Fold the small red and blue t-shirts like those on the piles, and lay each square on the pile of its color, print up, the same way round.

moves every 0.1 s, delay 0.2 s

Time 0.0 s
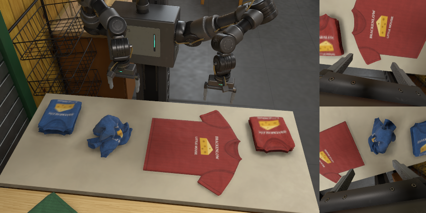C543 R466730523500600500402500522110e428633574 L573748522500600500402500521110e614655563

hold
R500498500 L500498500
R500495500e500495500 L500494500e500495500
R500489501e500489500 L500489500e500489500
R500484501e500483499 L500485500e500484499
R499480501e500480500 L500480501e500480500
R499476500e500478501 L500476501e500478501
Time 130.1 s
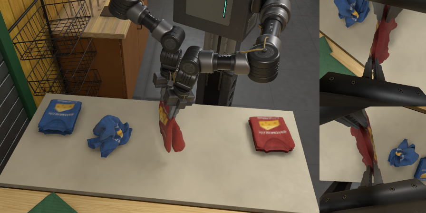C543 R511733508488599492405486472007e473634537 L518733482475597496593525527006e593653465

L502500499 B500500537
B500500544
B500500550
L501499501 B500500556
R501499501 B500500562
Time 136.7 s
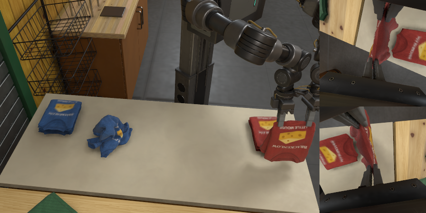C543 R626733470505597478497478403006e579632461 L654733470496594466503534594006e676654549

hold
hold
hold
R500502502 L499502503
R500504505 L500504506
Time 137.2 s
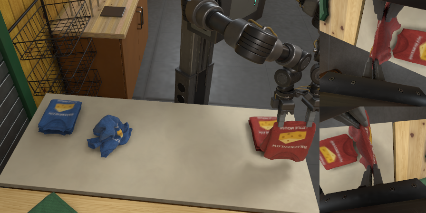C543 R626733470505597478497478403006e579632461 L654733469496594466503535594006e676654550

R500507509 L500507509
R500510512 L501510511
R500512514 L501512513
R500512514 L500512514501500501500
R500512515499501500500 L501512515
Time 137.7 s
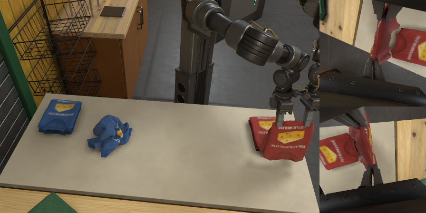C543 R626737474505597478497478403006e582635462 L654737474496594466503534594006e680657552

R500513515 L500512515500500500500e512507509
R501512515 L501512516499500500500e513506509
R501512516 L500512516
R501512516 L501512516
R500512516 L500512515
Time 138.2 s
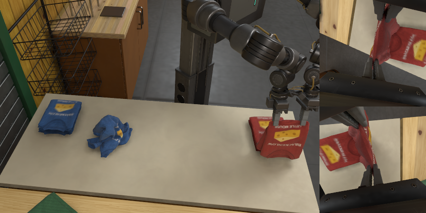C543 R626744482505597477496477403006e588641465 L654744482495594466503534594006e687661557

R500512515499500500500 L501512515499500500500
R500512515 L500512515
R500512515 L500512515
R501512515499499500500 L500512515
R500513515 L501513515499499500500
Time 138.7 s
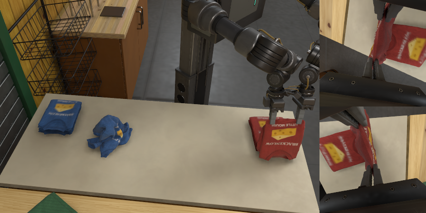C543 R626751490505597476496476403006e594648469 L654750490495594465503535594006e692667562

R501513515499500500500 L501514515
R501513515e515510514 L501513515
R501512515498500500500e515510513 L500512514
R500513514e512513512 L500513515
R500513514499500500500 L500513514499500500500
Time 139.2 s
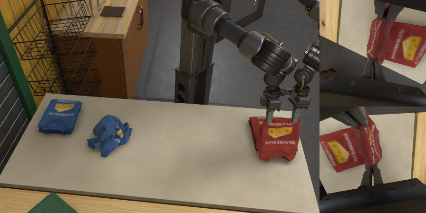C543 R627758498504596474497474403006e601654475 L655757498495593464503536593006e696672567

R500513514499500500500 L500513514
R500513514 L500513514
R501512514499500500500 L500512514
R500513514498500500500 L501513514
R500513515 L501513515
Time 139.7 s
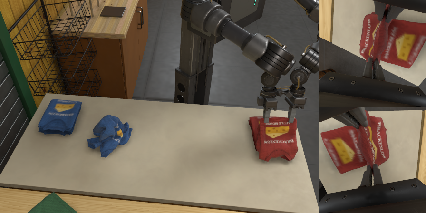C543 R627765506504596472497472404006e606662482 L655764505495593463503537593006e699677572

R500513516499500500500 L500512515499500500500
R501512515499500500500 L500513515
R501513514 L500513515499500501500
R500513514499500500500 L501513514498500501500e506507512
R500513514499500500500 L501513514
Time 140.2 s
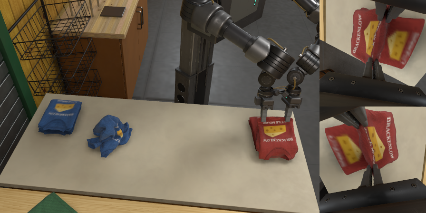C543 R627772514504595470497470405006e611669489 L655771513495593463503537593006e702683579

R501512514498500500500 L500512514
R500512515 L500512515499500500500
R500511516499500500500 L500511516
R500510516499500500500 L501511516499500500500
R500510517e508509520 L501510516
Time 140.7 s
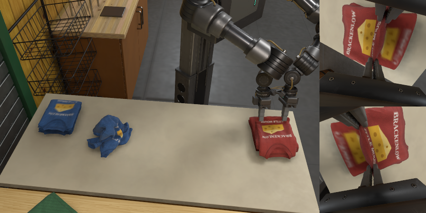C543 R627779522504595468497468405006e614677498 L655778521495592461503539592006e704687585

R501509517499500500500 L500509517499499500500
R501507516499500500500 L500506516
R500505513499500500500 L500505513
R500503509 L500504510
R500502506 L500502506
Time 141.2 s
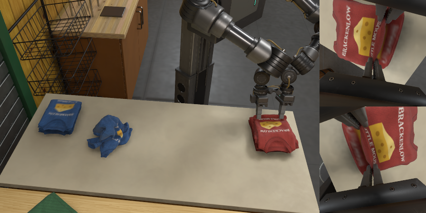C543 R628783530504594466496466406006e617681507 L656783529495591460502541591006e706690592

R500501503 L500501503
hold
hold
hold
hold
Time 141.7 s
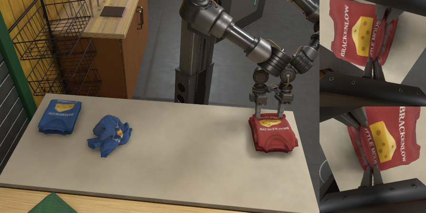C543 R628784532504594466497466406006e618682509 L655784532495591459503541591006e707691593

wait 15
R500500501 L500501501
R500500502e496506499 L501501502
R499501504e494509498 L501501504
R499501505501499500500e495508499 L500501505
R500501505e498505500 L500501505
R500500504 L501501504
R500500504 L501501503
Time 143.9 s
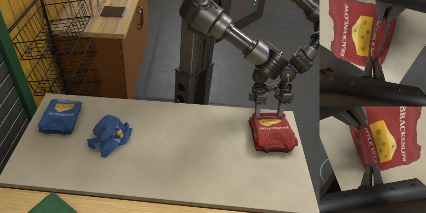C543 R628784534504594467497467406006e616685508 L656784533495591459502541591006e707691594

R500500503501500500500
L500501501
hold
hold
hold
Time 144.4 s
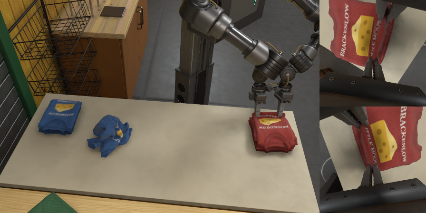C543 R628784535504594467497467406006e616686509 L656784534495591459503541591006e708691595

R500501502500500500507 L500501502500501500510
R500501503500500500514 L500502504500501500514
R500501504 L500503505
R500501504500500500507 L500501503500499500507
R500501504 L500501503
R500501503500500500507 L500501503500500500508
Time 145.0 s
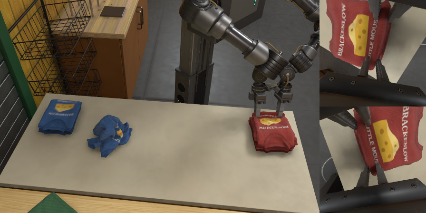C543 R628785536504594467497467405026e616686510 L656785536495591459503541591026e708692596

R500502503 L500502504
R500501504 L500502504
hold
R500500501
hold
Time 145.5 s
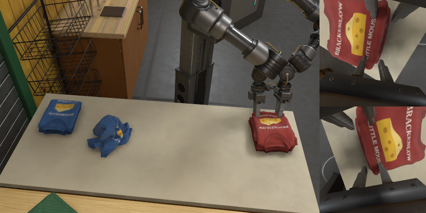C543 R628785538504594467497467406033e617687512 L656786538495591459503541591035e708692598

hold
hold
R500499504501500500503 L500499504501500500503
R500498507502500500506 L500497508501500500506
R500495509505500500500 L500493509502500500500
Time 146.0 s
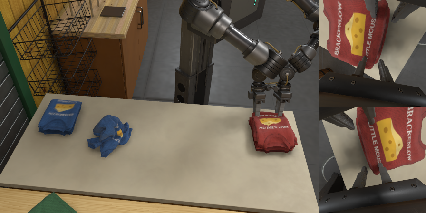C543 R628785538504594467497468405033e617687512 L656786538495591460503541591035e709692598

R501490509506500500500 L500489509503499499500
R500484507506500500500 L500484506504499499500
R499481504506500500500 L500481503504500500500e503483487
R500479501505500499500 L500479501504500500500e503481486
R500479499504500500500 L499478499503500500500
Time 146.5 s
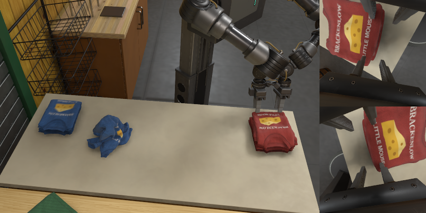C543 R628780543504597476497476403039e616683507 L656780542496593464503536593041e711687596

R499479497503500500500e504478489 L500479497502500500500
R499479496502500500500e508472492 L501480496502500500500
R499480494502500500500e505473490 L501480494502500500500
R498481492502500500500e498482486 L501480492502500500500
R497481490502500500500e496483485 L501481490502501500500
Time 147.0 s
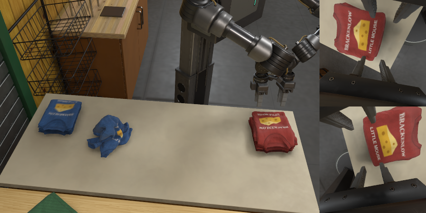C543 R628769542505598482497482402039e618671501 L656769541496595468503532595041e712679590

R497482489503500500500e496479485 L501482488502500500500
R497483488e498473486 L501483487502500500500
R497484487502500500500e496475486 L502484487
R497484487502500501500e492481483 L503484487501500500500
R497485486502500500500 L502485486502500500500
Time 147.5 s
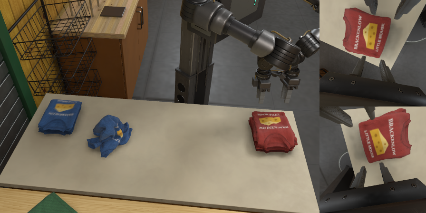C543 R626759536505599486497486401039e616659493 L657759535495596471503529596041e711670583

R497486484502500500500 L502486483
R496487483502500500500 L501487483501500499500
R497489485 L502489485501500499500
R497491488501500500500 L502491488501500500500
R498494491 L502493491
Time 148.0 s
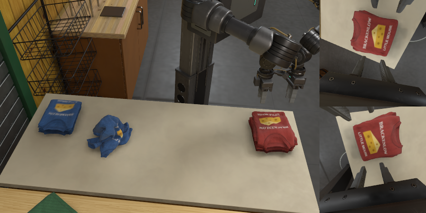C543 R625751528505599490497490401039e609652483 L658751527496596474503526596041e708663577

R499496494501500500500 L501496494
L500498497
R500499499
hold
hold
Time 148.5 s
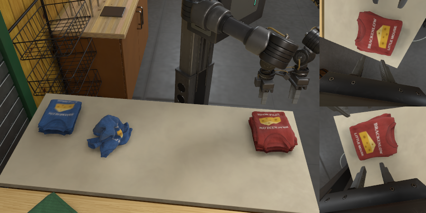C543 R624749524505599491497491400039e606651479 L659749523496597474503526597041e708662575

hold
B499500506
B497500517
B496500530
L501500502 B494500542
R501499503 B492500552
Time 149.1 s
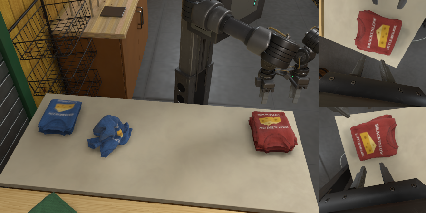C543 R626749526506599492500492400039e611650482 L661749526497597474500526597041e708662582

L501500503 B491500560
L500499502 B490499567
R500500501 B490499571
B489499574
B489499576
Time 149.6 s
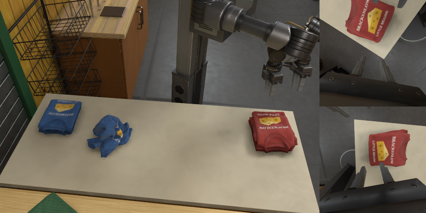C543 R639749542507599493522491403039e635650497 L673749550502597474479526594041e706662618

L500500500500499500500 B489499575
B490499570
L499500500 B490499565
B491499559
B492499551
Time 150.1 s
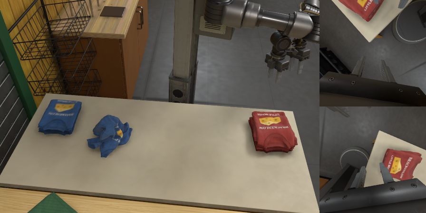C543 R649749567509599495549491413039e658651521 L680749583510597476452526584041e693662657

B494500540
R500500498 L500500499 B496500528
L500500498 B498500517
L500500497501501500500 B498500507
B492500501
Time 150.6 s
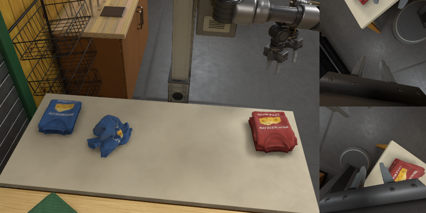C543 R651749581510599496562491422039e667651535 L679749602514596478440526575041e682662674

L500500499500500500500 B482500499
B470500499
B459500499
B450500499
B443500499
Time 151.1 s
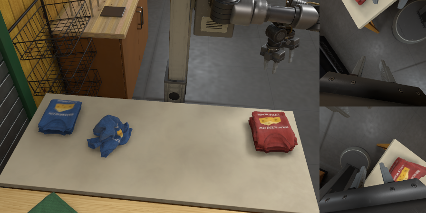C543 R643749582509600497562492422039e655651537 L670749603513597478440525576041e670662676

B439500499
B436500499
B436500499
B437500500
B441500500
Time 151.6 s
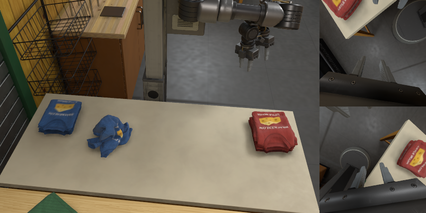C543 R609749586510599497562491422039e621651541 L637749607513597478440526576041e636662680

B445500500
B454500500
R502501499 B463500500
B474500500
B485500500
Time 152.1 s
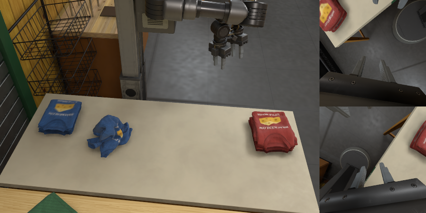C543 R579748590510599497562491422039e593651544 L606748611514597478440526576041e609662683

B495500499
B500500495
B501500489
B500500482
B500500476
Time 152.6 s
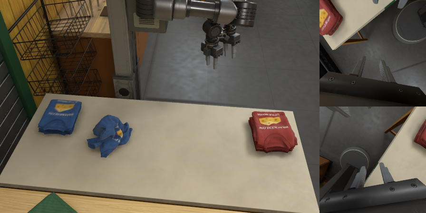C543 R574749589510599496561491421039e588651543 L602749611513597478441526576041e606662682

B500500469
L499499499 B500500463
B500500456
B500500451
R499500499 L500500499 B500500446
